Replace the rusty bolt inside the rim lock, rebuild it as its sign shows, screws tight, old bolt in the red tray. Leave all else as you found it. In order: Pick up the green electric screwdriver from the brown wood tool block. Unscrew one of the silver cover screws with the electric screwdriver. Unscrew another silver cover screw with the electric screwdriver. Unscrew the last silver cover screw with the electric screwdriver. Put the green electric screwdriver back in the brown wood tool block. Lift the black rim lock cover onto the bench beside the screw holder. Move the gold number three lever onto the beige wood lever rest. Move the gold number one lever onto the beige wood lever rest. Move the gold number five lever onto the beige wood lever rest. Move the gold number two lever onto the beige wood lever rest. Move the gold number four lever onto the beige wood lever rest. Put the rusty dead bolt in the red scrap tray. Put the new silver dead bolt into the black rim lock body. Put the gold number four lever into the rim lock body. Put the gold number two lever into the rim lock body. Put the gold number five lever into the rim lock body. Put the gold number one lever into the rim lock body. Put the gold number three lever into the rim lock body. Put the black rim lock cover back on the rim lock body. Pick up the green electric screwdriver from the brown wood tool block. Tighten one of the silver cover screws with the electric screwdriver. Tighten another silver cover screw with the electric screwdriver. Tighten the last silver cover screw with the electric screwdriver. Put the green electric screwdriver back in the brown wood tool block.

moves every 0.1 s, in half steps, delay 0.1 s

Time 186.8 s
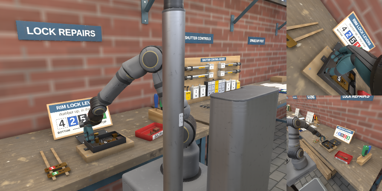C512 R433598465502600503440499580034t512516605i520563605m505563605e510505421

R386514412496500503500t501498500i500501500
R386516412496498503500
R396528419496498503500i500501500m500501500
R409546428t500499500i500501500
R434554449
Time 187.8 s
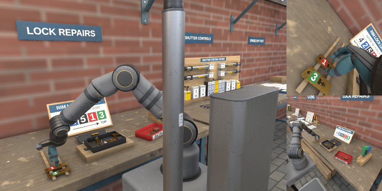C512 R403610442501600500440501580037t513514605i520564605m505564606e486520417

hold
R501514503499500502500
R501528503t500501500m500499500
R501534503i500499500
R502526501
R500514500
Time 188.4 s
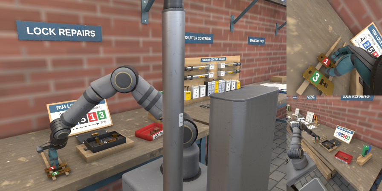C512 R403614442500600500440500580037t513515605i520564605m505564605e485521417

hold
hold
Rt500503500i500498500m500497500
Rt500505500i500495500m500495500
Rt500505500m500495500
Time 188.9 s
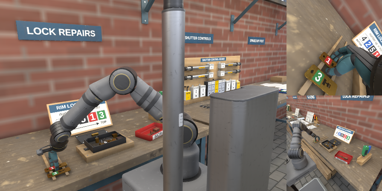C512 R403616442500600500440500580033t513516605i520562605m505562605e484522417

Rt500505500i500495500m500495500
Rt500504500i500496500m500494500
Rt500499500i500498500m500499500
Rt500505499m500498499
Rt500510498i500498499m500497498
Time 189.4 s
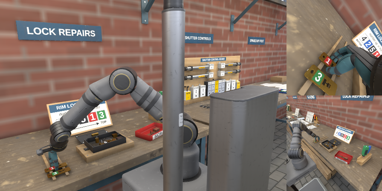C512 R403616442500600500440500580026t513519605i520557605m505557606e484522417

Rt500511497m500496498
Ri499496499m500495498
Ri499495499
Rt501509498m500494498
hold
hold
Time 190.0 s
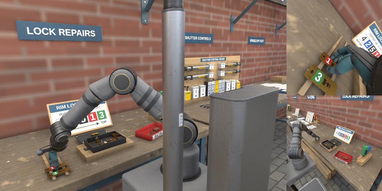C512 R403616442500600500440500580024t513521604i520558605m505557605e484522417

R502480501
R504460505
R517434514
R535422528
R559430546
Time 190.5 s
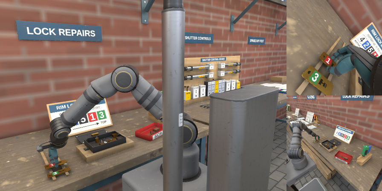C512 R404611442500600500440500580024t513521604i520557605m506557605e486520417

R580446563
R594464573
R601476579500502500500
R602484580
R604486581
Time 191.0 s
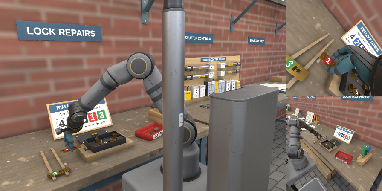C512 R419600454500600500440500580024t513521604i520557605m506557605e501509420

R604486581
R604486581
R602488580498502499500
R599492578
R587502570
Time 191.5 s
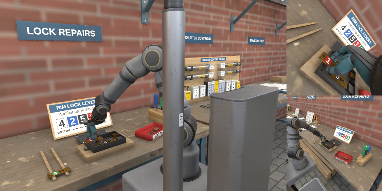C512 R440598471499600500440500580024t513521604i520557605m506557605e514504422

R570514556501502498500
R543518534
R521516516
hold
hold
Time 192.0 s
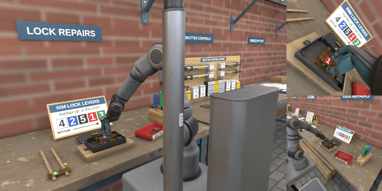C512 R453600481500600499441500581024t513521604i520557605m506557605e518503423

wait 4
R499500502
hold
hold
hold
R499502502500498500500
R499506502
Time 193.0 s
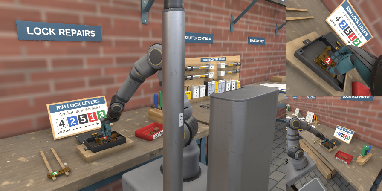C512 R453600481500600500441501581024t513521604i520557605m506557605e518503424

R501512503
R502516501
R502522501
R500524500
R501518503
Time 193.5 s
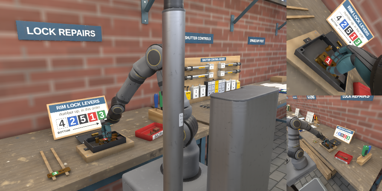C512 R453603481500600500441501580024t513521604i520557605m506557605e516504424

R501510503
hold
hold
hold
Rt500507499i500497500m500496499
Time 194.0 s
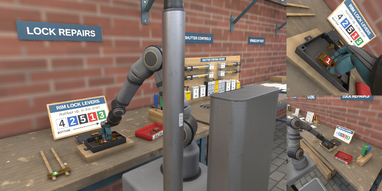C512 R453605481500600500441501580024t513521604i520557605m506557605e514504424

Rt500502500i500499500m500499500
Rt500499500i500501500m500501500
Rt500499500i500501500m500501500
Rt500499500i500502500m500502500
hold
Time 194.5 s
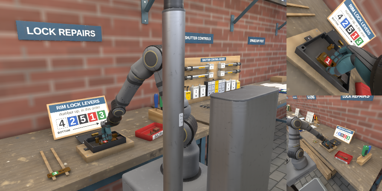C512 R453605481500600500441501580027t513519605i520559605m506558606e514504424

R500496500
R500484500
R499470497t500499500
R484458483m500501500
R466454461i500501500m500502500
R444468436t500499500
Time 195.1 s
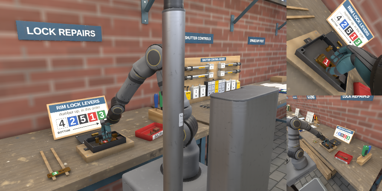C512 R453602480500600500441500581029t513518605i520560605m506560606e517503424

R430486419t500498500i500502500
R421502410
R417508405i500502500m500501500
R417510405
R417510405t500499500m500502500
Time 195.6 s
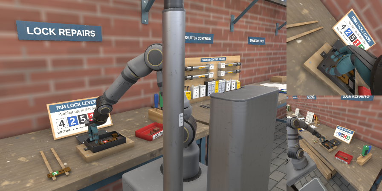C512 R439598464500600500441501580033t513516605i520562605m506562606e514504420

R417510405
R417512405t500498500i500501500e446522491
R419514406
R421522410i500501500m500501500
R430536419i500501500
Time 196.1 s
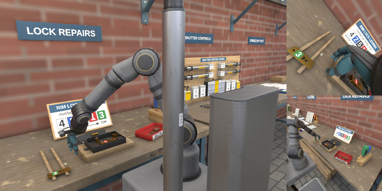C512 R422601445501600500441501581036t513515605i520564605m506564606e503508418

R444550436
R464550460
R484540483
R497522496
hold
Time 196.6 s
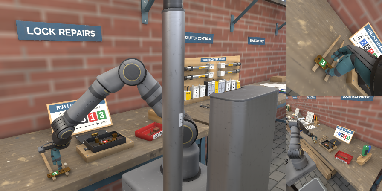C512 R411609432501600500441501581038t513514605i520564605m506565606e491515415

R502502501499500502500
hold
hold
hold
hold
hold
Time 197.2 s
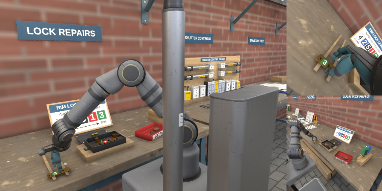C512 R411611432500600499441500581038t513514605i520564605m506565606e491516415

R503498504
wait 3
R501498503
hold
hold
R501520503t500501500i500499500m500499500
R502538501502500501500t500503500i500497500m500496500
R502540501t500505500i500495500m500494500
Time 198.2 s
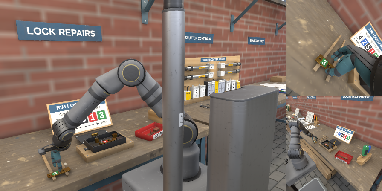C512 R411611432500600499441500581037t513515605i520564605m506564606e491516415

Rt500505500i500495500m500494500
Rt500505500i500495500m500494500
Rt500504500i500494500m500494500
Rt500499500i500494500m500499499
Rt500504499i500499499m499498498
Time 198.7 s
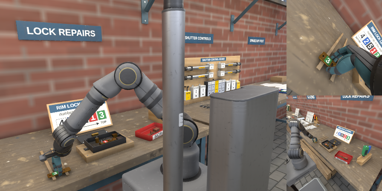C512 R411616432500600500441499580025t513519605i520558606m506557606e488518414

Rt501509498i499499499m499496498
Rt501512497i499498499
Ri499496499
Rt500509498m500495499
hold
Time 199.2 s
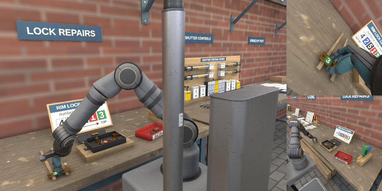C512 R411616432500600500441500580024t513521604i520557605m505557605e488518414

hold
R501480503
R503458504
R514434517
R529422534
R552430560
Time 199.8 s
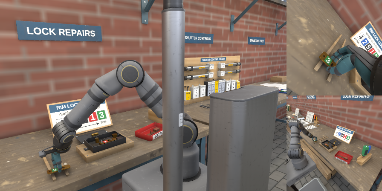C512 R411611432499600500441499580024t513521604i520557605m505557606e491515414

R568446580
R581464594
R586476598
R587484599
R586486601
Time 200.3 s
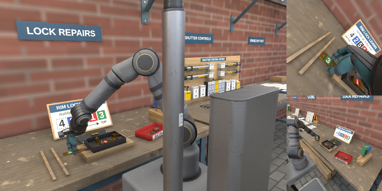C512 R424600448499600500441499580024t513521604i520557605m505557606e505507418

R588488602
R588486602
R589488600500502500500
R584490597
R574502585
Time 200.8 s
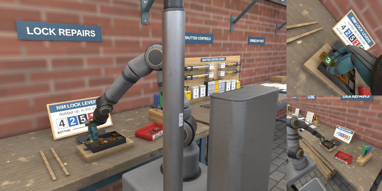C512 R442598468499600500441500580024t513521604i520557605m505557606e516503421

R559514568
R538518543
R518516521
R505508507
hold
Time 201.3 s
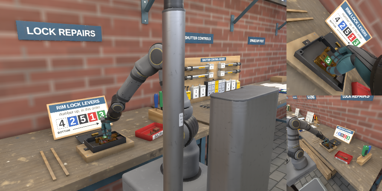C512 R454600481499600500441499581024t513521604i520557605m505557606e518503423

hold
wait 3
R500500500
hold
hold
hold
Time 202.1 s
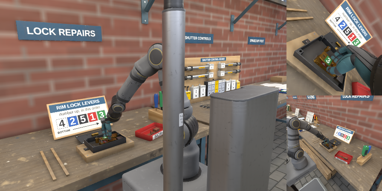C512 R454600481499600500441499581024t513521604i520557605m505557606e518503424

R500500500504498497500
R500502500506498497500
R500506500507496495500t499508498
R499510502506496497500
R499518502
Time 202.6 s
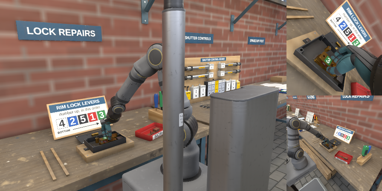C512 R453601481501600503440498580024t512520604i520557605m505557606e517503423

R499522502
R500518500501500498500
hold
hold
hold
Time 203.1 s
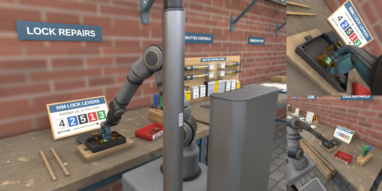C512 R453604481503600505439498579024t512520604i520557605m505557606e514504423

Rt500506499i500497500m500496499
Rt500502500i500499500m500499500
Rt500499500i500501500m500501500
Rt500499500m500501500
Rt500499500i500501500m500501500
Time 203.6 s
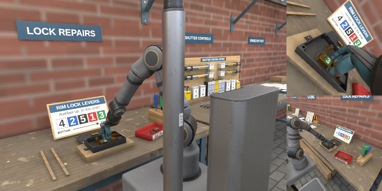C512 R453604481503600505439498579027t512519604i520558605m505558606e514504423

hold
R502498501
R501488503
R499476506t500499500i500501500m500501500
R486460522499500502500t500501500
R470454543t500499500i500502500m500503499
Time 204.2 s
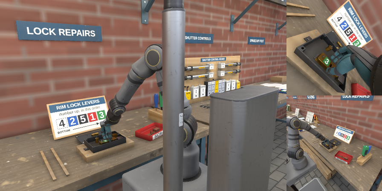C512 R453602481503600505439498579028t512518604i520559606m505559606e515504423

R450462571496502503500t501499500m500502499
R436476590i500502500m500502500
R427488602496502503500t501499500m500501500
R424494607496502503500t500498500i500502500m500502500
R424498607496502503500
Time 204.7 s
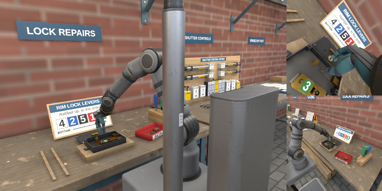C512 R442596497502600503440499580032t513517604i520562606m505562606e511507432

R427506606496502503500
R438528589
R452548567
R474550540
R488540518
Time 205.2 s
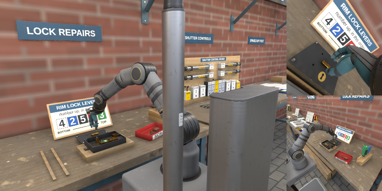C512 R428600515501600500441500581035t512516604i520563606m505563605e501520448

hold
R499508502
R500502500499500502500
hold
R502500501
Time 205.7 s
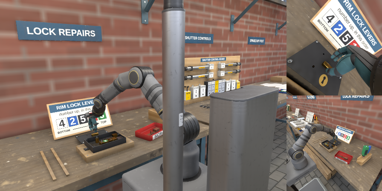C512 R427604516500600500441500581035t512516604i520563606m505563605e498524450

hold
R502508501t500501500i500499500m500499500
R500522500
R500534500
R500536500t501506499i500496499m500497499
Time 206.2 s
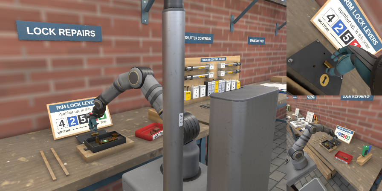C512 R427606516500600500441500581033t512517604i520562606m505562605e498524450

R500528500t500502500i500497500m500498500
Rt500504500i500497500m500498500
Rt501511498i499494499m500494499
Rt500502500i500498500m500499500
Rt500505499i500496499m500496499
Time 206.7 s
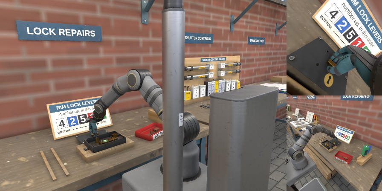C512 R427611516500600500441500581019t513525603i519556605m505557605e496526451

Rt499500501i501497500m500497500
Rm500496501
Rt500501501i500497501m500497501
Rt500503500i500497500m500496500
Rt500504500i500496500m500495500
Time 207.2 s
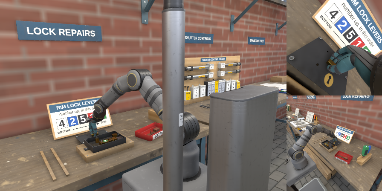C512 R427611516500600500441500581014t513526604i520552605m505553605e496526451

Rt500502500i500495500m500495500
Ri499499500m500499500
Rt501510497i499496498m500496498
Rt502517494i498493497m499493496
Rt502520492i498491496m499491495
hold
Ri499490497m500491496
Rt502519493
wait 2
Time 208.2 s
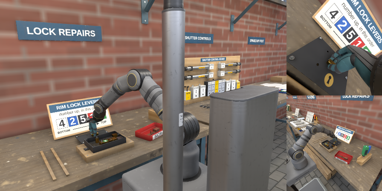C512 R427611516500600500441500581009t513529604i521550605m506550605e496526451

hold
R502470501
R503440499
R504416497
R506412492
R518428475
R532446458
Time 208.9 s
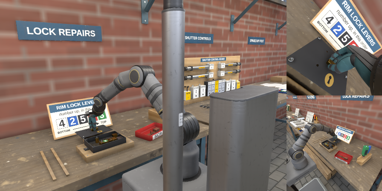C512 R428601516500600500441500581009t513529604i521550605m506550605e500522449

R548468437500502500500
R557482424
R563494416
R564496414
R564498414
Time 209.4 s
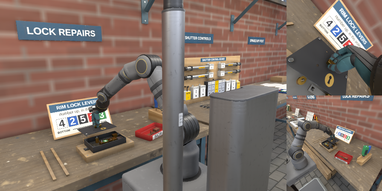C512 R436594504499600501442499581009t513529604i521550605m506550605e507511439

R561500417
R552506428
R540514447
R525516470
R511514488
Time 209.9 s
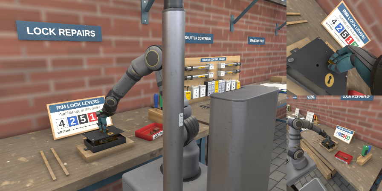C512 R448595488499600501442499581009t513529604i521550605m506550605e516504427

hold
R500502500
hold
hold
hold
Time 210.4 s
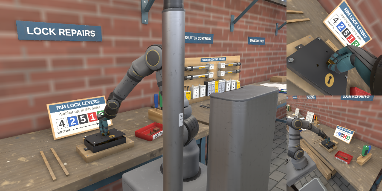C512 R449598486500600500442500581009t513529604i521550605m506550605e516504426

R502496501500502500500
R502496501502502501500t503519492m499490495
R502496501502504501500
R501496498503504504500
R503496499501506503500
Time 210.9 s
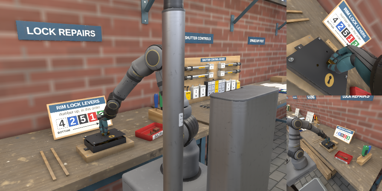C512 R449598486499600501443499582009t513529604i521550605m506550605e515504426

R503496499501506503500
hold
R500498500502502501500
R500498500
hold
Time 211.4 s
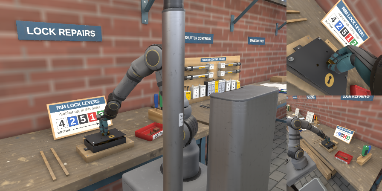C512 R449598486498600502446497584009t513529604i521550605m506550605e515504425

hold
hold
hold
R502496501500498500500
R502496501500496500500
hold
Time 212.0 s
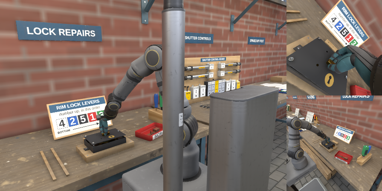C512 R449598486498600502445497584009t513529604i521550605m506550605e515504425

R502496501
hold
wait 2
R502498501
R502500501
R502504501
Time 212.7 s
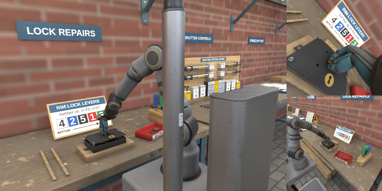C512 R449598486498600502444497583009t513529604i521550605m506550605e515504425

R502506501
R502506501
hold
hold
Rt503518493i497490496
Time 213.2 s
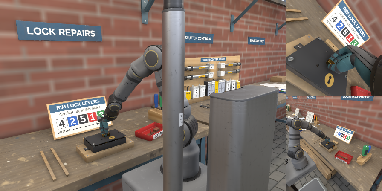C512 R450599486498600502444497583009t513529604i521550605m506550605e514504425

hold
hold
hold
hold
hold
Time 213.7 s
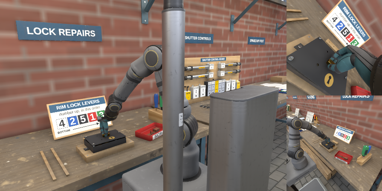C512 R450599486498600502444497583009t513529604i519550605m506550605e514504425

hold
hold
hold
hold
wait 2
R502490501
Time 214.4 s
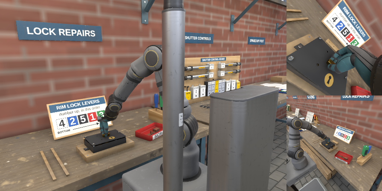C512 R450599486498600502444497583009t513529604i519550605m506550605e514504425

R502484501
hold
R502488501
hold
hold
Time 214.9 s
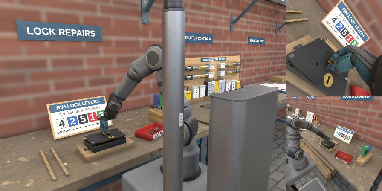C512 R450598486498600502444497583009t514529604i519550605m506550605e515504425

hold
R500498500501498503500
R500498500499496502500
hold
R502496501500496500500
